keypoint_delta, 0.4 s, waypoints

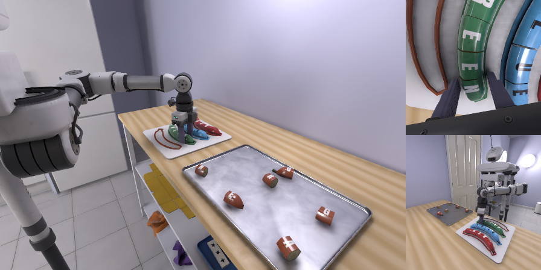R -75 352 714, -1 100 0, 52 0 85, 44. Base. Camera 379, -1 43 90, 100 2 0

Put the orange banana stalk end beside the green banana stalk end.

R505463496 B500500500
